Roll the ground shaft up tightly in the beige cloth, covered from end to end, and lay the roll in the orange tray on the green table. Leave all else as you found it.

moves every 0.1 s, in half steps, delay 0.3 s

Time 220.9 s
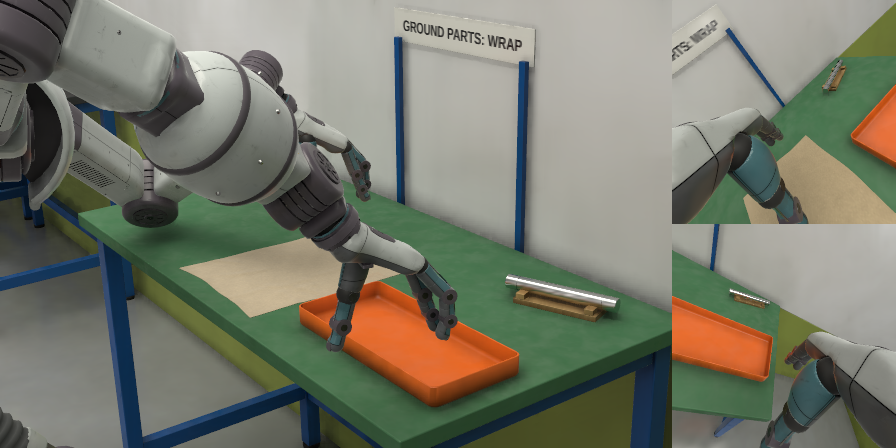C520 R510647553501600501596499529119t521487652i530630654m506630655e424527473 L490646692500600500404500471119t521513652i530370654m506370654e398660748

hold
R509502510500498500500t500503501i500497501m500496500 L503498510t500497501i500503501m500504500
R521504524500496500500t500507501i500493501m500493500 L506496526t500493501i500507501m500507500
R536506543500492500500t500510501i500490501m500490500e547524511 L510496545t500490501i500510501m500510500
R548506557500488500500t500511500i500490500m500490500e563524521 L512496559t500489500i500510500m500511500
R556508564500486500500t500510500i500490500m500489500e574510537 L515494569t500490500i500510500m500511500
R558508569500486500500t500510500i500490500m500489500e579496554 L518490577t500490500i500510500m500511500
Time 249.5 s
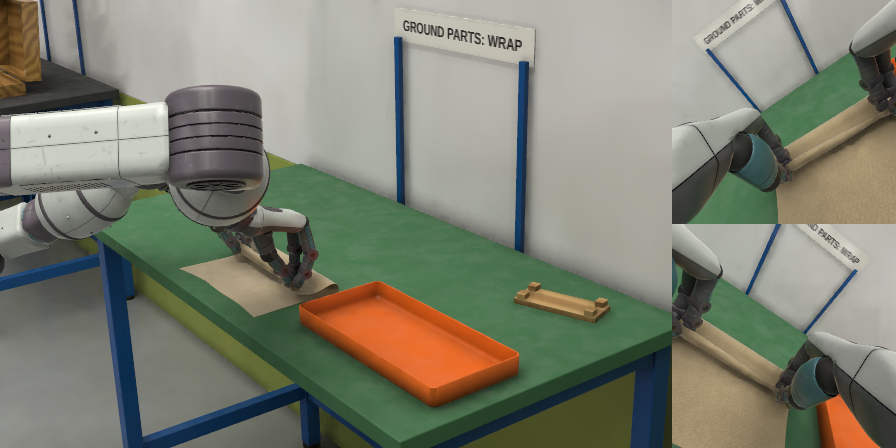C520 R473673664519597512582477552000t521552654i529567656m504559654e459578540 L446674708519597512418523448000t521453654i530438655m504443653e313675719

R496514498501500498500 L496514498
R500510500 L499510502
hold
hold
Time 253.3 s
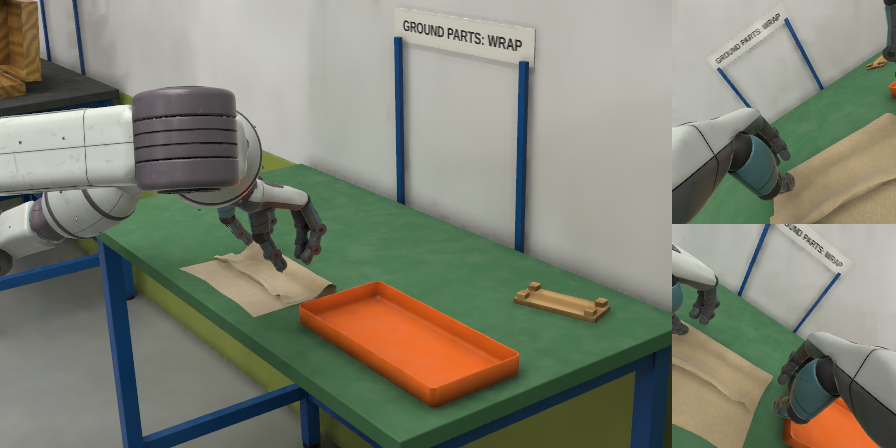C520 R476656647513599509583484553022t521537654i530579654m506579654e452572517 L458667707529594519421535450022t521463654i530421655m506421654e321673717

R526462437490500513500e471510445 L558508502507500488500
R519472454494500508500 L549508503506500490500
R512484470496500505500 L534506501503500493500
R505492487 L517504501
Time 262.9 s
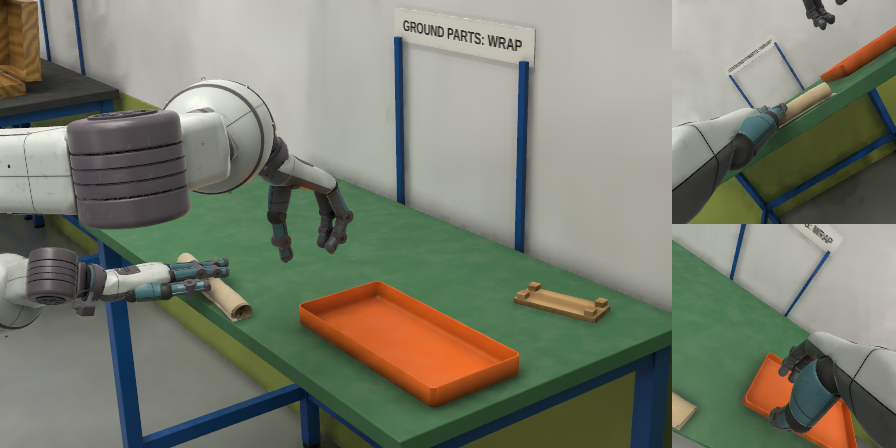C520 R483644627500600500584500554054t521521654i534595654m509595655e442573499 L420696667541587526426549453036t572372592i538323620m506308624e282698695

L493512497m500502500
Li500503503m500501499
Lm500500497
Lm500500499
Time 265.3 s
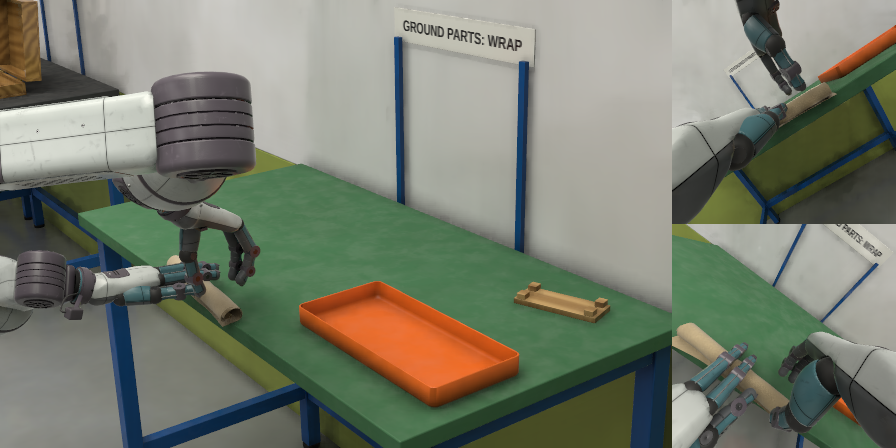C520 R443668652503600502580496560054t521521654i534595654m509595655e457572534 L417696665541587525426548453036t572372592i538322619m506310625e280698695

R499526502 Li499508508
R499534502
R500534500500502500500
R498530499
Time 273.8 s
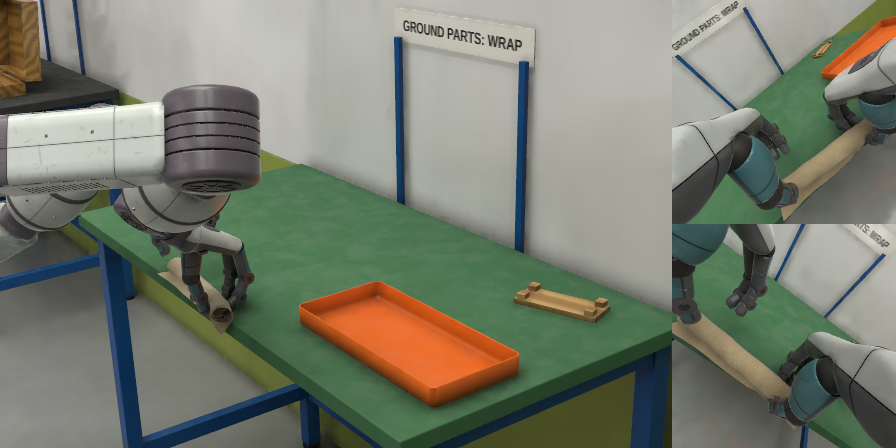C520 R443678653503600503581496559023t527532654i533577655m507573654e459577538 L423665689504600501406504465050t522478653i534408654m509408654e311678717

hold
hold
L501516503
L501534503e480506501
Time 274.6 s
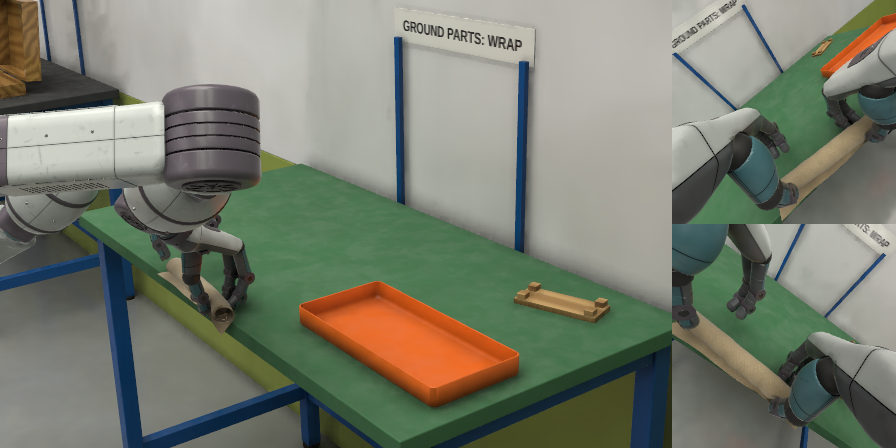C520 R443678653503600502581496559023t526533654i533577655m507574654e459577538 L423669689504600501406504465054t522479653i533405654m509405654e308679717

L502530501
L500522500
L500512500
hold
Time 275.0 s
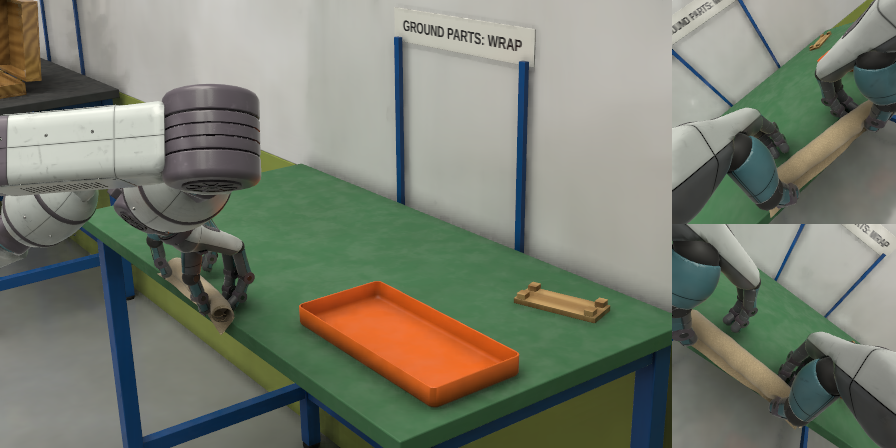C520 R443678653503600503581496559023t526532654i533577655m507574654e459577538 L423678689503600501406504465054t522479653i533405654m509405654e304682715

hold
hold
Li501499501m500500501
hold
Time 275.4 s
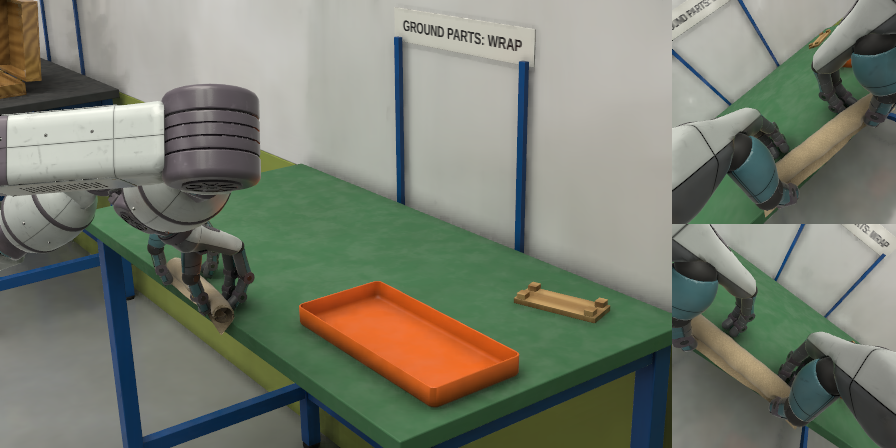C520 R442678652503600502581496559023t526532654i533577655m507574654e459577538 L423679689504600502406504465054t522479653i533405654m509405654e303682715

L500506500
L500510500
L500512500
Li500499500
hold
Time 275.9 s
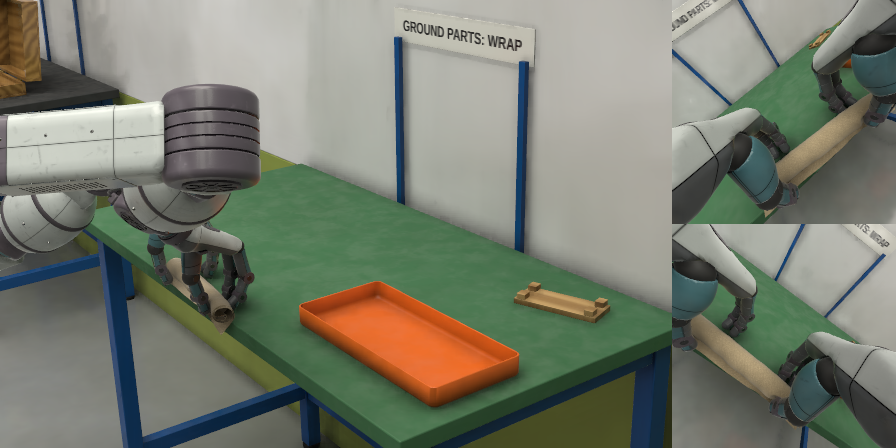C520 R443678653503600503581496559023t526533654i533577655m507574654e459577538 L423679689505600502406505465054t522479653i534405655m509405655e303682715

hold
hold
Li500499500m501499501
L500510500t500497500i500504500m500503500
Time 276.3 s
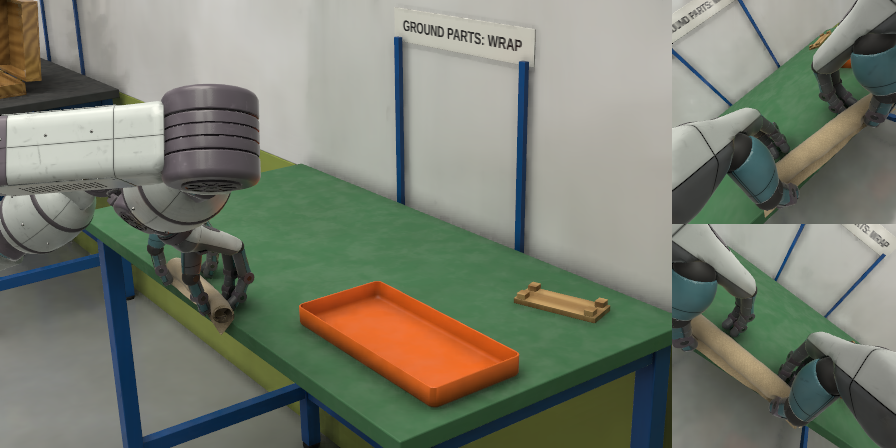C520 R443678652503600503581496559023t526533654i533577655m507574654e459577538 L423679689505600502406505465054t522479653i534405655m509405654e302683715

L500504500t500495500i500505500m500505500
L500502500i500506500
Lt499496500i500506500m500505500
Lt499496500i500506500m500505500
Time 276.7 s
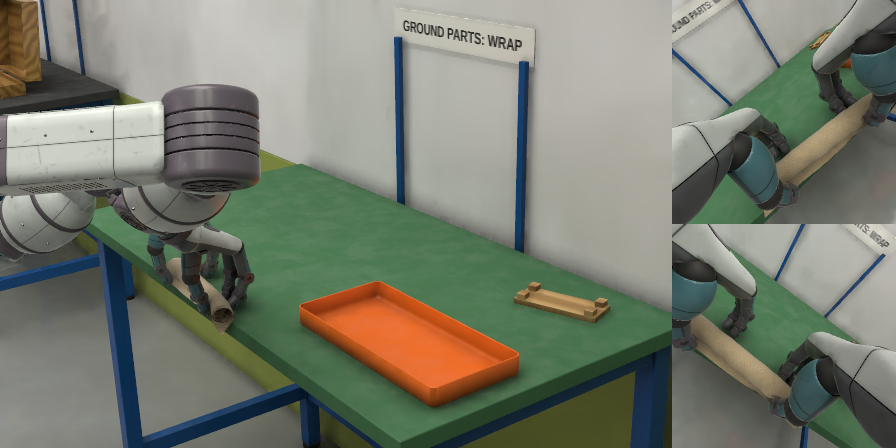C520 R443678653503600503581496559023t526533654i533577655m507574654e459577538 L423679689505600502406505465052t522478653i534406655m509406654e303683715

Lt500496500i500506500m500505500
Lt500496500i500507500m500505500
L499506502t500496500i500507499m500505500
Lt500495500i500507499m500505500
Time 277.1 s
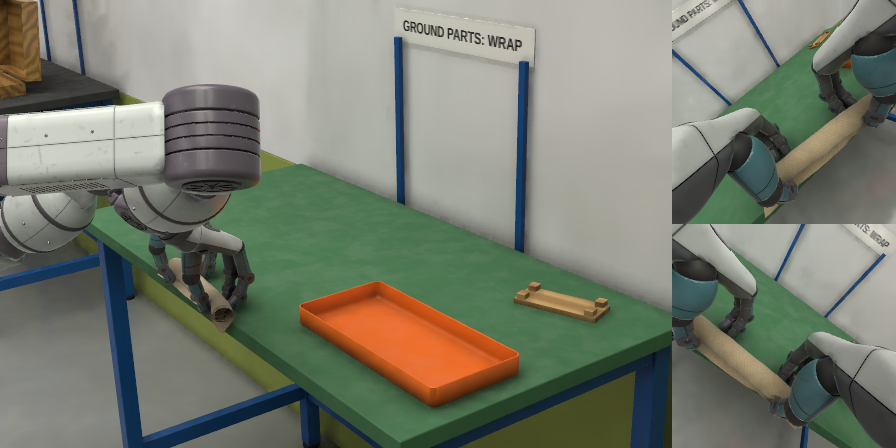C520 R443678653503600503581496559023t526533654i533577655m507574654e459577538 L423679689504600501406505465040t521473653i534412655m509413654e303682715

Lt500495500i499507500m500505500
L502506501t500494500m500505500
Lt500499500i500505500m500505500
Li500507499m500505500
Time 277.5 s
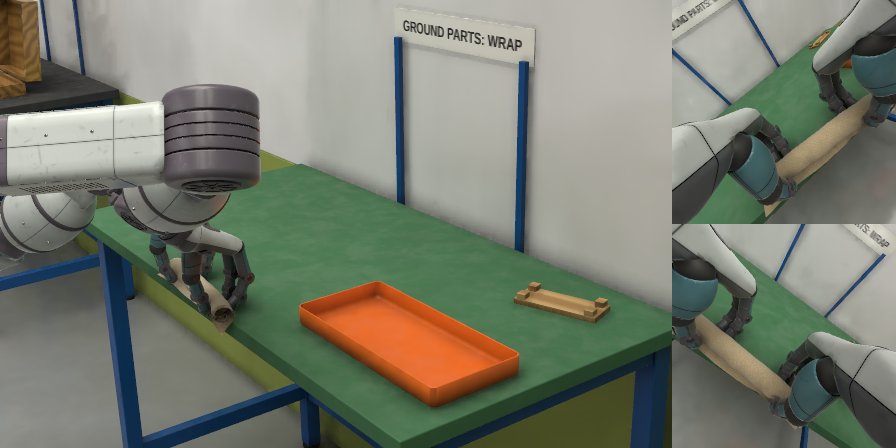C520 R443678653503600503581496559023t526533654i533577655m507574654e459577538 L423679689504600501406504465030t522470654i534419654m509419654e303682715

Lt500499499i500505499m500505500
Li499502499m500505500
Lm500506499
Lt500490499i499504499m500503499
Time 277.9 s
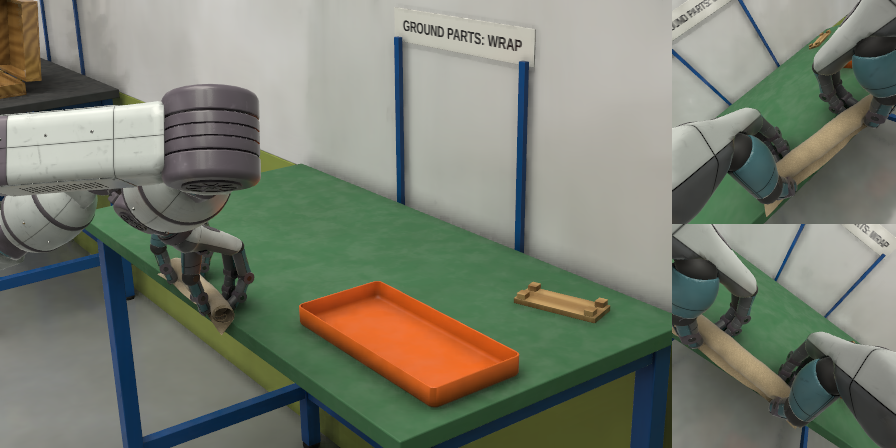C520 R443678652503600503581496559023t526533654i533577655m507574654e459577538 L423679689504600501406504465027t522471654i534422655m509425655e303682715

Lt502476495i499511497m499508496
Rm500481491 Lt503462489i498517495m499514493
Lt504458485i497520493m499517491
Lm499517492
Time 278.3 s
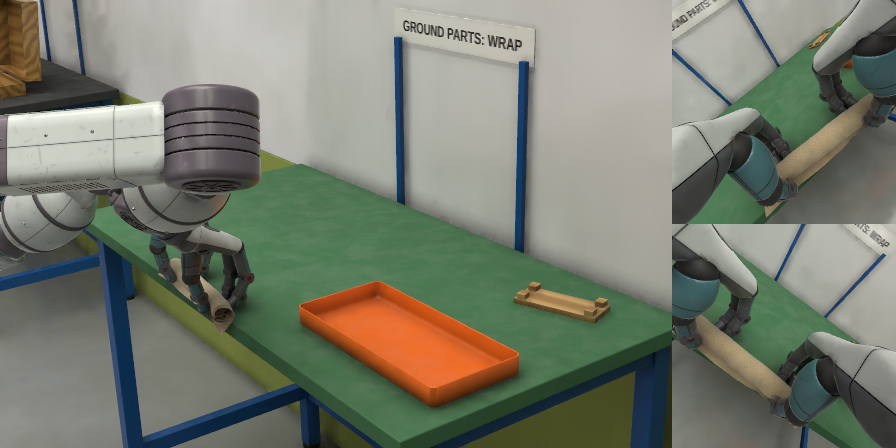C520 R443678652503600502581496559023t526532654i533577655m507574654e459577538 L423679689504600502406504465026t521472654i533424655m509427654e303682715

hold
Lt503459485
Li497521493m498518492
hold
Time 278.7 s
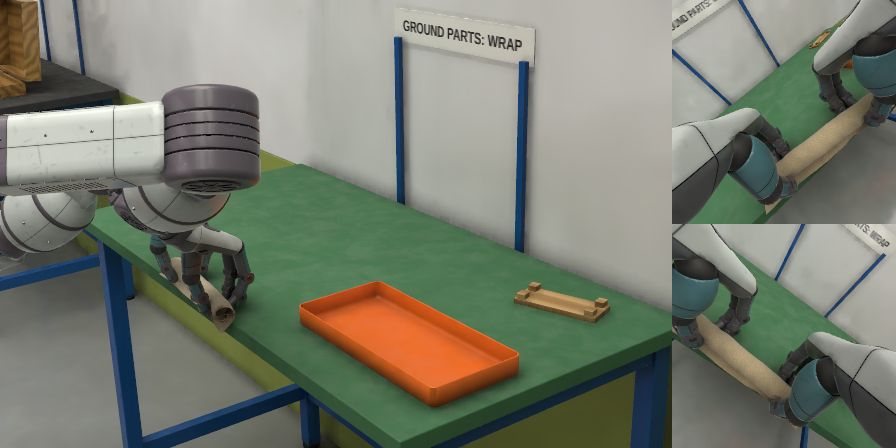C520 R443678652503600503581496559023t525532654i533577655m507574655e459577538 L423679689504600501406504465023t523469653i533424655m509427654e303682715

Lt502459485i497521492
Lt502458485i497522492m500519491
hold
hold
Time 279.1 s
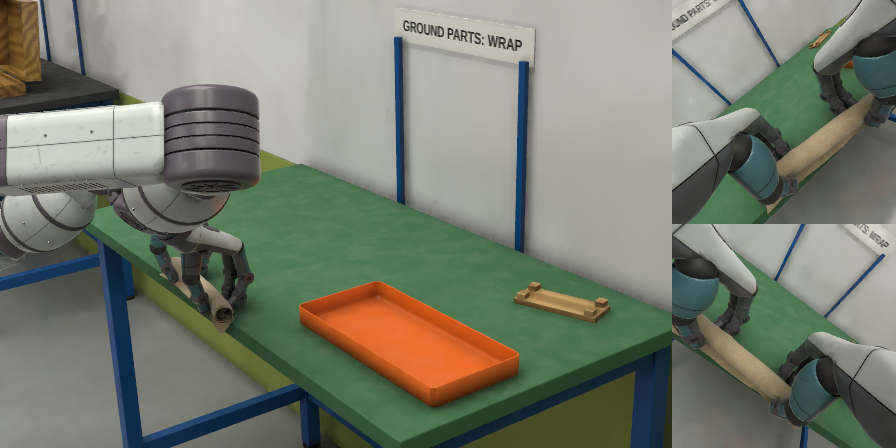C520 R443678652504600503581496559022t525533654i533577655m507574654e459577538 L423679689504600501406504465022t524469653i534424655m507427654e303682715

hold
Lm499520491
hold
Lt500457484m498520490
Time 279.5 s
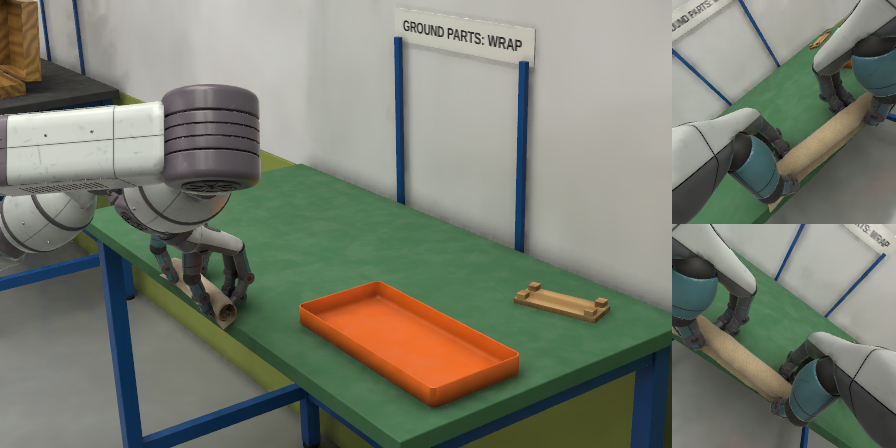C520 R443678652503600503581496559020t524534653i533576654m507573654e459577538 L423679689504600501406505465022t526469654i535425655m509428655e303682715

Li496522491
hold
R500502500 L500506500
R502494501 L500498500
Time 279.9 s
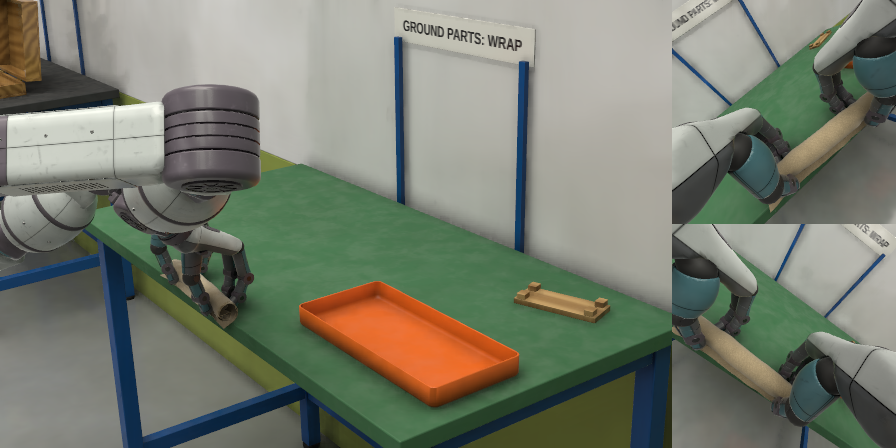C520 R443678652503600503581496559020t524534653i533576654m507573655e459577538 L423679689504600502406505465022t526470654i535425655m511428655e303682715

R504484502 L502488501
R508472506 L507476505t500456484i494522492
R510466508e497490490 L510466506
R510468508e497492490 L510468506
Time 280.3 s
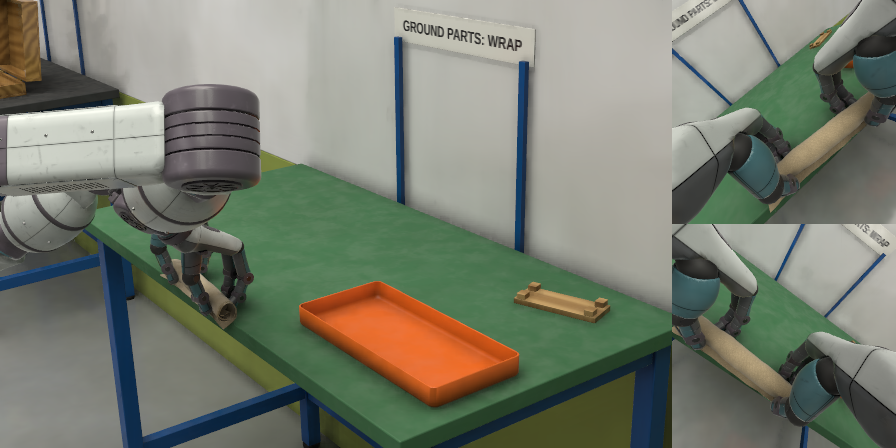C520 R443678652503600502581496559020t524534653i534577655m507573655e459576537 L423679689504600501406504465022t526470654i536425655m511428655e304682715

R508476506e498488495 L507476505e518486509
R506486502 Li497523491
L501492503m496520490
hold
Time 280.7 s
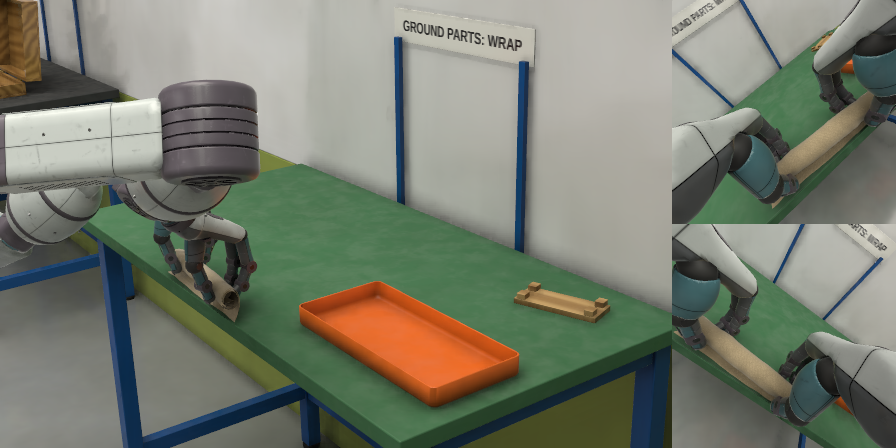C520 R445672654503600502581497559020t524534653i534577655m507573655e458574536 L425674690504600501406504465022t526469654i533425656m511428655e308680717

Lm496521490
hold
hold
hold
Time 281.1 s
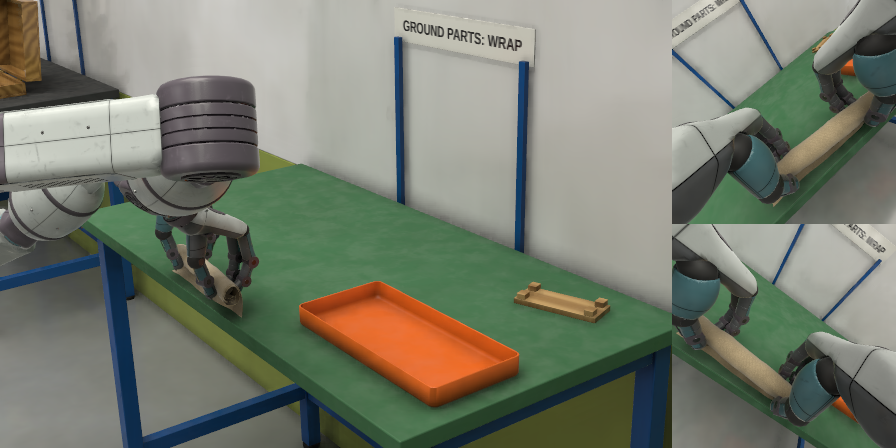C520 R445671654503600502581496559020t525535653i534577655m507573655e458573536 L426672691504600501406504465022t526469654i535425656m510428656e308679717

hold
hold
hold
hold
